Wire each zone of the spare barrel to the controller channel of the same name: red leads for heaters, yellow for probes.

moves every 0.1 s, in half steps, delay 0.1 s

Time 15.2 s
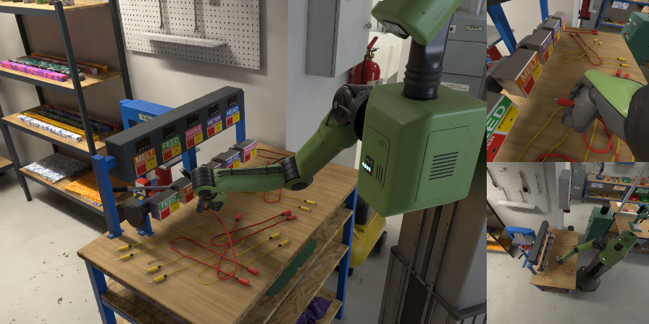C528 R464693532459590517567517573002t517534605i518558608m506545562r490543556e536651517

R415516444477492497500
R428516475484494498500
R445510505492498501500
R469504514
hold
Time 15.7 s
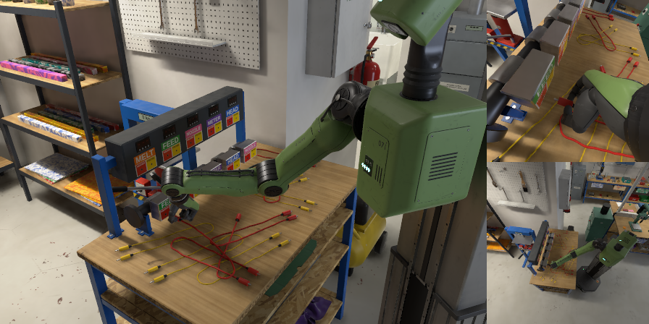C528 R441695520460592497562529573002t517535605i519558608m506545562r490543556e518646504

hold
hold
hold
hold
hold
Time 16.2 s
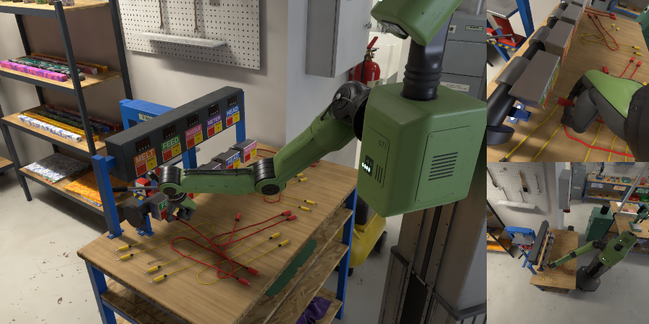C528 R440695520460591497562530573002t517535605i519558608m506545562r490543556e517645504

R493502505500496500500
R488502509500494503500
R487502510
R489500507
R491498505
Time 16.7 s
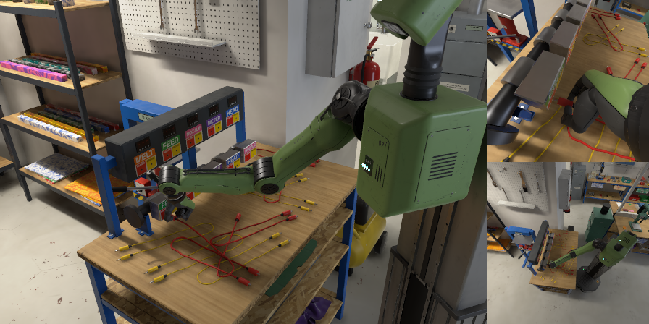C528 R438695522459591496560530574002t517535605i519558608m506545562r490543556e516644504

R491500505
R489500507499500502500
R488500506t502519489i504480486
hold
R491498505
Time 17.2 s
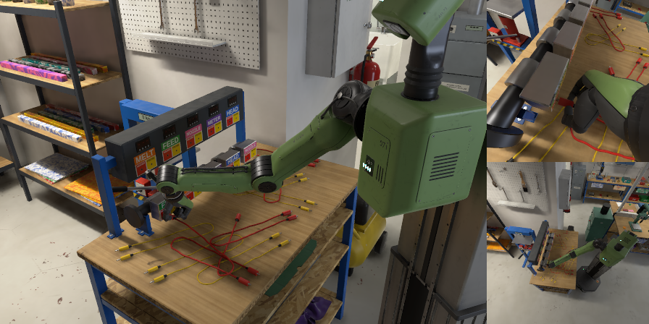C528 R436696523458591496560531574001t516535605i518558608m506545562r490543556e514643504

R492498504
hold
hold
R486496502
R482492501499498502500
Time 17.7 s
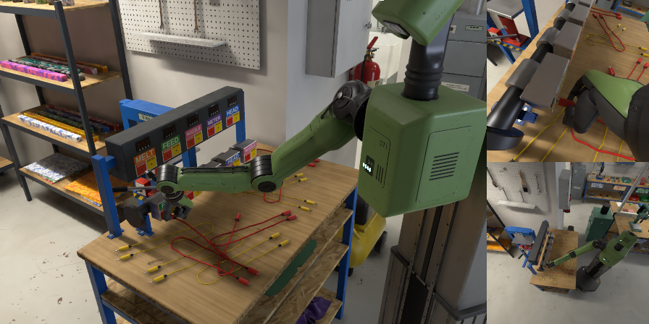C528 R436696523458591496560531574001t515535605i519559608m506545562r490543556e514643504

R479492504
R478494506
R475494506499498502500
R474494507
R478496508499498502500
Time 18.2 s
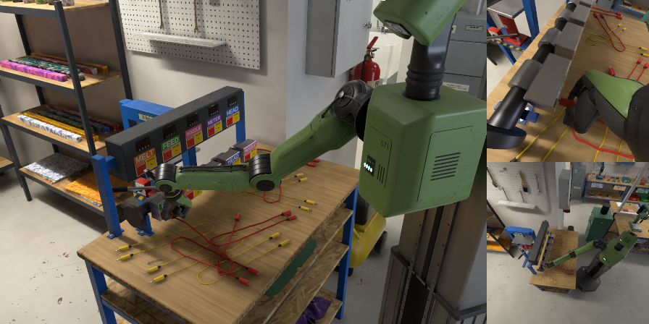C528 R435695524458591495560532574001t514536605i518559608m506545562r490543556e512641503

hold
R484494505
hold
R485496503t505514493i503483491
R490498503t502505498i501494497
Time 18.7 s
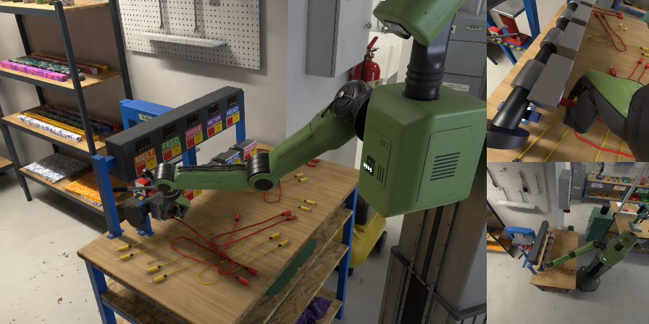C528 R434695524458591495560532574001t514536604i518559608m506545562r490543556e512641503

R499500502502498501500t500499500i500500501
R499502502t500498501i500501500
R500500500t500496500i500502499
R508488499502500497500t500496500i500503499
R520474498t501494501i499505499m500499505r500498504
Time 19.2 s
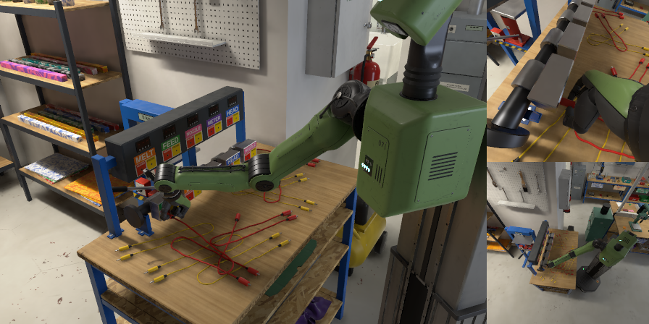C528 R434695524458590495559532574004t514534605i518562609m506545562r490543556e513642504

R533466490505500497500t502496501m500498507r500499505
R541466489505500497500t503498501i500502500m500499508r500499505
R547466511510506497500m500500506r500499506
R545468540514514501500i500499500m500500505
R540472566518518504500r500499504
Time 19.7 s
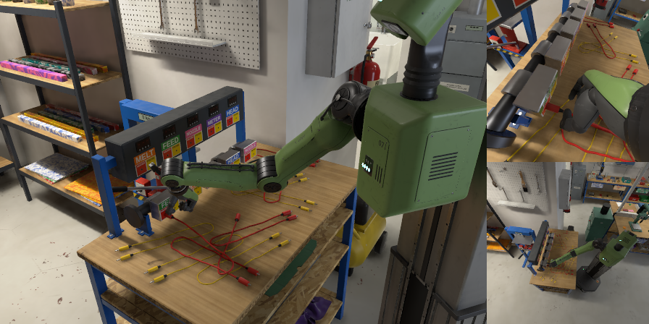C528 R441688523460592500560527575012t516528606i518567608m506543570r490542561e519645508

R532474579518520504500
R526476571516518502500
R518480555513514503500
R511490531
hold
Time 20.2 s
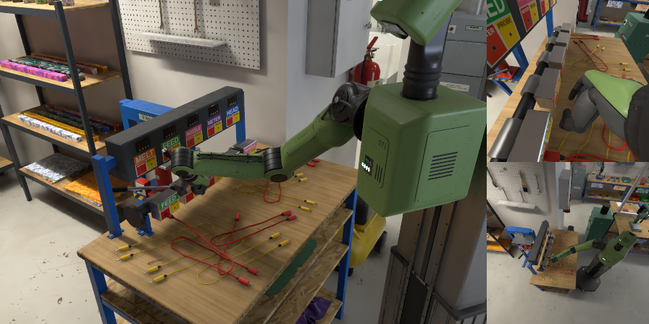C528 R450681542459589521572518568011t517528606i517566608m506543574r490540566e524643519

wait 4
R502498501
hold
R503500500500500500500
hold
R500500500
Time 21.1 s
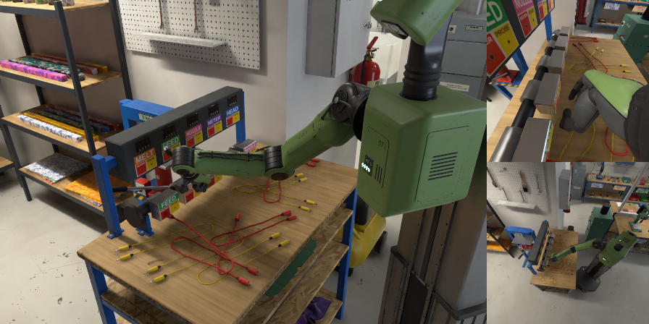C528 R451680543459588522572517567011t517528606i517566608m506543574r490540566e525642519

hold
B500500506
B500500517
B500500531
R498498496 B500500544
B500500555
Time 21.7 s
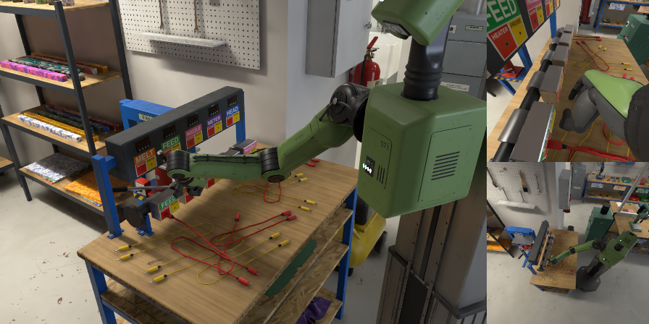C528 R445680535458588520568517571011t517528606i517566608m506543574r490540566e521642516

R501500496 B500500563
B500500569
R501500498 B500500575
B500500578
B500500579
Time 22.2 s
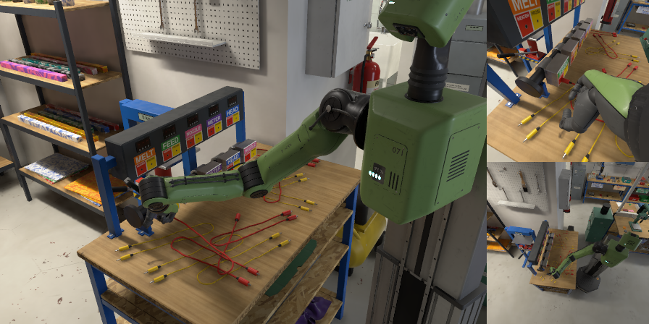C528 R427680494454589508548517586011t517528606i517566608m506543574r490540566e506643496

B500500577
B500500574
B500500568
B500500560
B500500551
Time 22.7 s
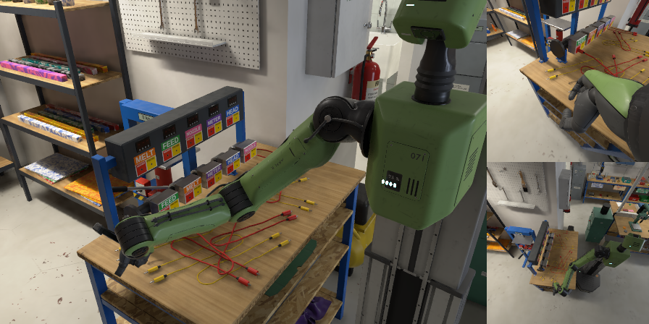C528 R420680446454589496524517596011t517528606i517566608m506543574r490540566e495643469

B500500540
R499500502 B500500528
B500500515
R500500503 B502500504
B510500499
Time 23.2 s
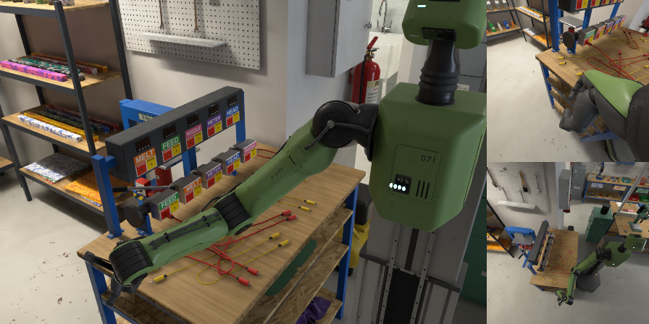C528 R420680426454589491513517598011t517528606i517566608m506543574r490540566e492642455

B522500499
R497502495 B534500499
B544500500
B552500500
B559500500
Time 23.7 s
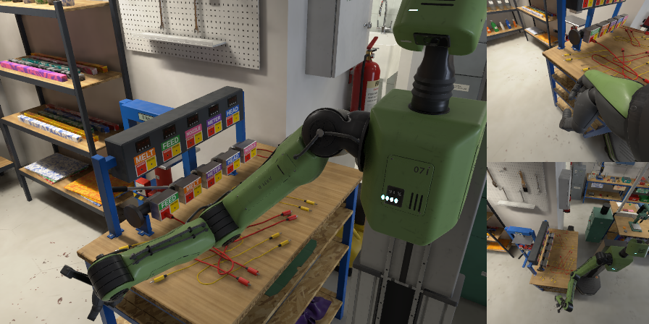C528 R411680414454588491513517598011t517528606i517566608m506543574r490540566e485642445

B564500500
B567500500
B567500501
B566500501
B564500500
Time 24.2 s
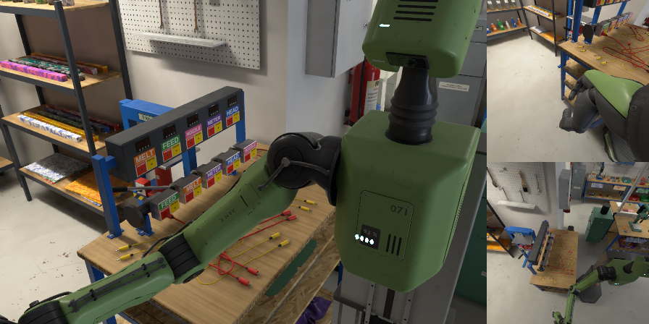C528 R394680388454589491513517598011t517528606i517566608m506543574r490540566e466642417

B558500500
B550500500
B542500500
B532500500
B521500500
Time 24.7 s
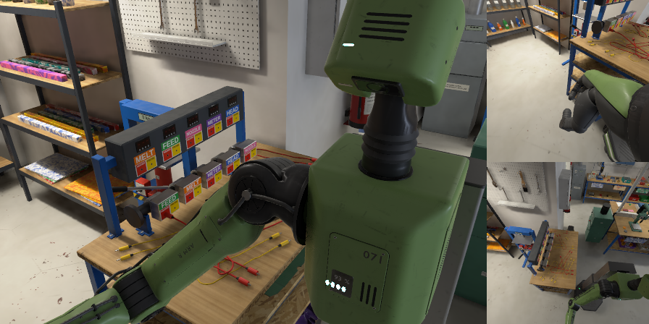C528 R378680363454589491513516598011t517528606i517566608m506543574r490540566e450642392

hold
B502500496
B499500489
B500500478
B500500469
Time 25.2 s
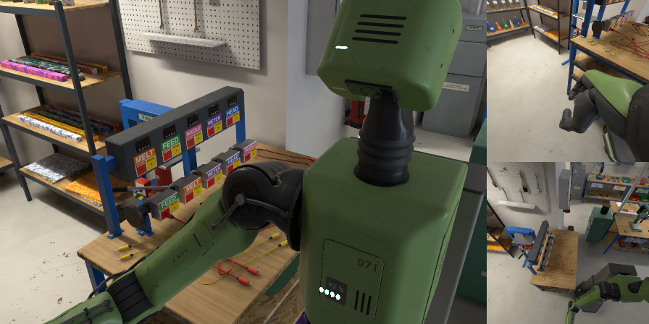C528 R375680363454588492515517597011t517528606i517566608m506543574r490540566e447642389

R497500500 B500500460
R500500503 B500500452
B500500444
R503500502500500500500 B500500437
R500500500 B500500431
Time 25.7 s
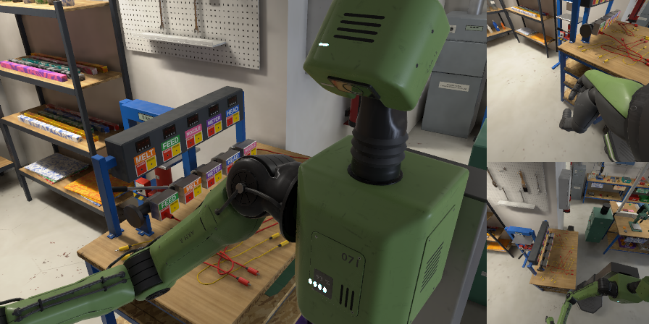C528 R375680393453588500531516594011t517528606i517566608m506543574r490540566e451642405

B500500426
B500500423
R502498501 B500500419
R502498501500502500500 B500500417
B500500416
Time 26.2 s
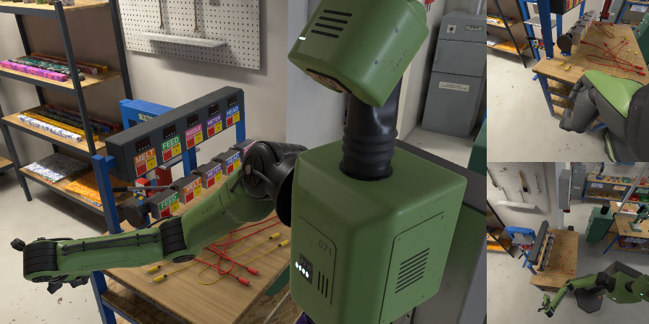C528 R385680437455589512553516583011t517528606i517566608m506543574r490540566e463642432

B500500416
B500500417
B500500419
B500500422
B500500426
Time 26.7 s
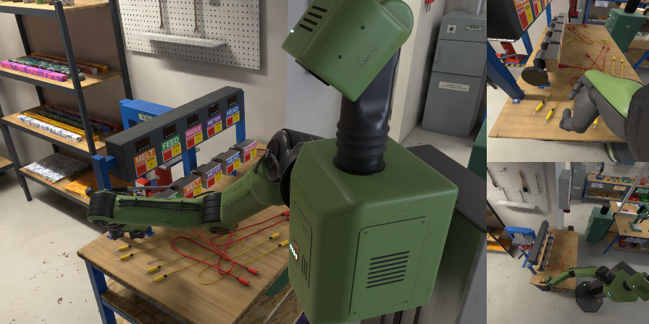C528 R415680489462589526578516560011t517528606i517566608m506543574r490540566e484642456

B500500431
B500500438
B500500445
B500500453
B500500461
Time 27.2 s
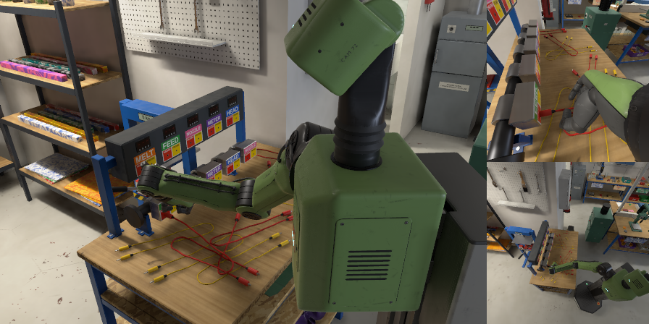C528 R443680515468589534589516542011t517528606i517566608m506543574r490540566e506642470

R500500497 B500500470
R500500497500498500500 B500500479
B500500488
R498498499
hold
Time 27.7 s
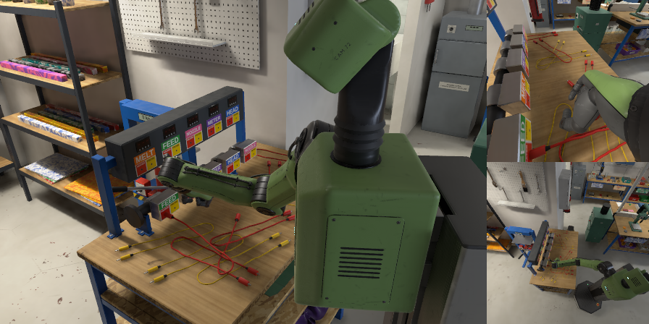C528 R458680525471589536593516533011t517528606i517566608m506543574r490540566e516642475

hold
hold
hold
hold
R500508500e500508500
R500524500e500524500
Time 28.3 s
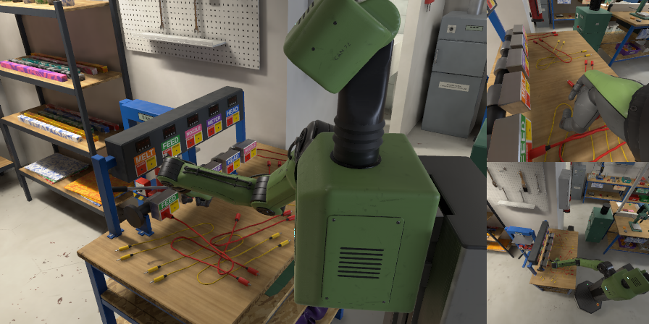C528 R458680525471589536593516533011t517528606i517566608m506543574r490540566e516642475

R500542500e500540500
R498550499e501546498
R498548499e501546498
R498540499e500542500
R500524500e499532502
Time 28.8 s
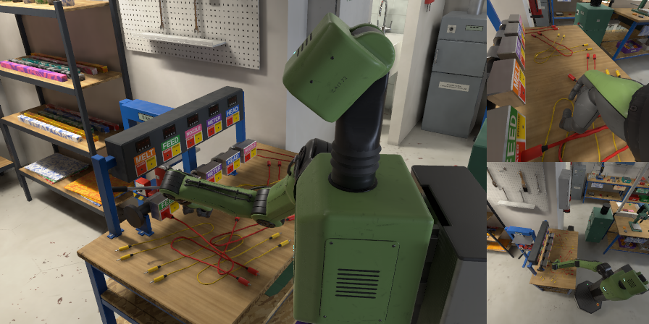C528 R458692525471589536593517533011t517528606i517566608m506543574r490540566e516652474

hold
hold
hold
hold
hold
R519500518504506498500t501499500i500501500
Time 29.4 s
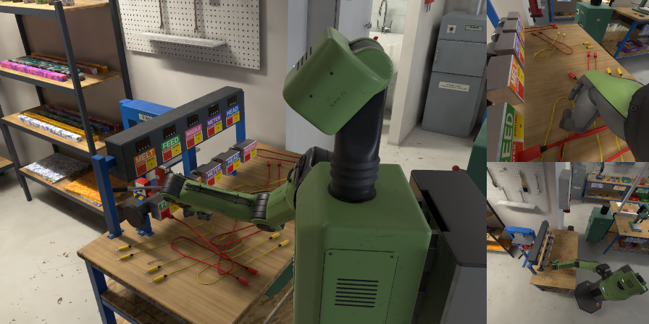C528 R458693525471589536593516533011t517528606i517566608m506543574r490540566e516656475

R539498538509514495500
R558498553511522493500
R567500557512526491500
R575506556511530489500
R579514549510532490500
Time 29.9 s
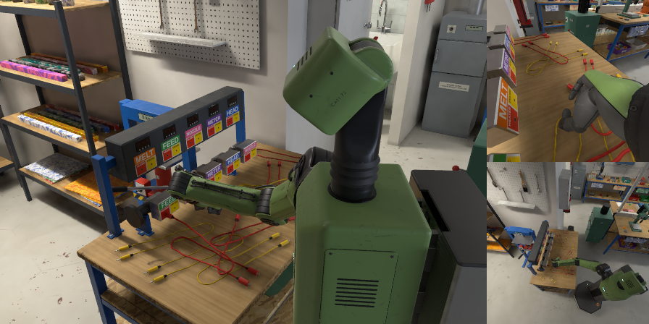C528 R469693536481587546597510521012t518527606i517567608m506543574r490540566e519653479

R578532530507536491500
R573544514505538491500
R555548497502532494500
R535542487501524496500
R517526488
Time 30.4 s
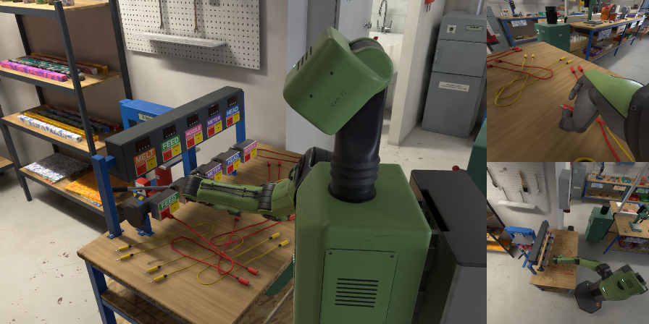C528 R488702543504584553600501490012t518527606i517567608m506543574r490540566e520652480

R505508494500504500500
R501500498
hold
R500502500
R499514502497500500500
R499526502493502502500
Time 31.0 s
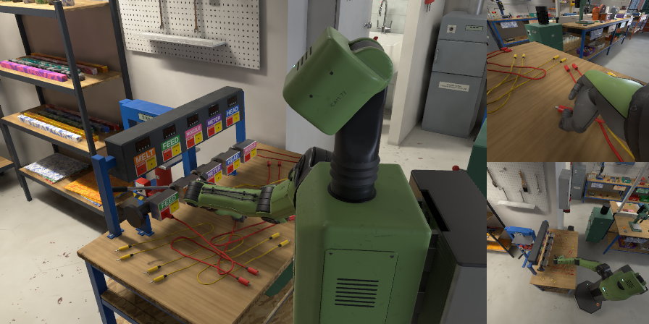C528 R491705542508584553599500485012t518527606i517567608m506543574r490540566e519653479

R500532500493502502500
R500530500
R500518500498500503500
hold
hold
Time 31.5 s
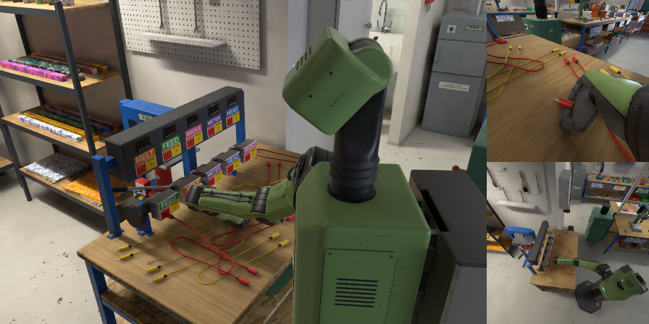C528 R491712542507587550599501483012t518527606i517567608m506543574r490540566e516653478

R500502500500500500500
Rt500504500i500496500
Rt500505500i500495500
hold
Ri501495500
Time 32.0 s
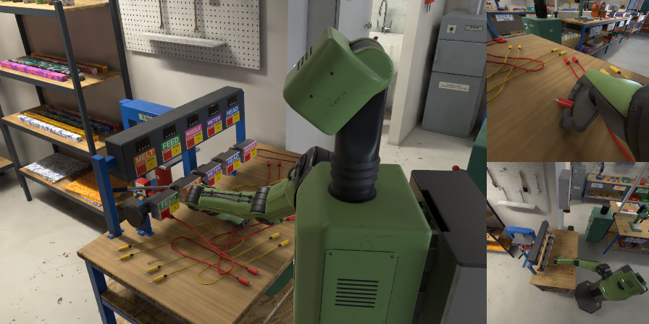C528 R490712542507587549599501484008t518530606i518564607m506543574r490540566e516653478

Ri501495500
Rt500496500
Rt500500499i500498499
Rt501509496i501492496m500500498r500500498
Rt501516493i502487492m500500497r500500497
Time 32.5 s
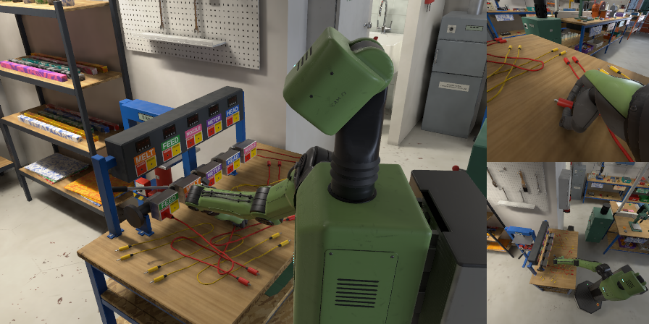C528 R490712542507587549599501484006t518530606i519559607m506543574r490540566e516653478

Rt502517492i503485492m500500497
R500498500t501512495i502489495m500500497r500500497
R502488497501500498500t500507498i501493498m500500497r500500497
R503478492505502497500m500500497
R503470490508502496500t501507497m500500497r500501497
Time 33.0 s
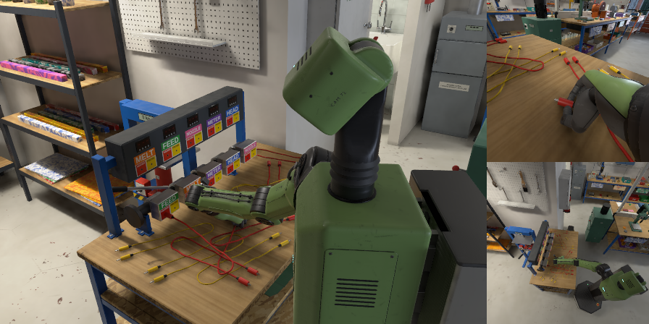C528 R490711542508587550599501484002t518534606i518559608m506543569r490540562e516653478

R503466490510502497500m500500497
R505470491508500499500
R503476492507496498500m500500497r500501497
hold
R501496498
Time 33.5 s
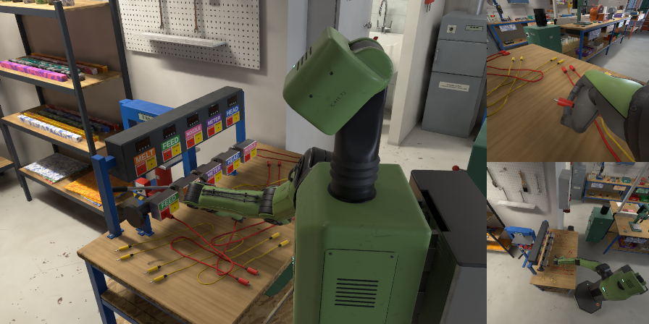C528 R491704540509583556599500484002t518533606i518559608m506543565r490542558e522654479

Rm500501499r500501499
hold
R499496502500498500500t501509496i502491495
R491480508505484504500t501511494i502489493m500501500
R479462517511470506500i502488493
R464444520509456505500t501512494
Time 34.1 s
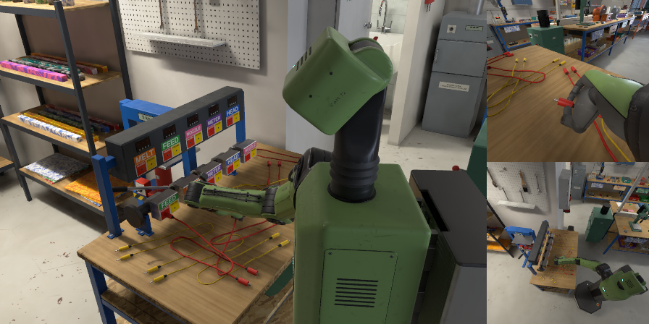C528 R491702541506582557599501488002t518534606i518559608m506545563r490543556e524654479

R447432519503450502500
R430426521496448499500
R419426526491450495500
R414426529489452494500
R413426531489450494500t502514493i503485492
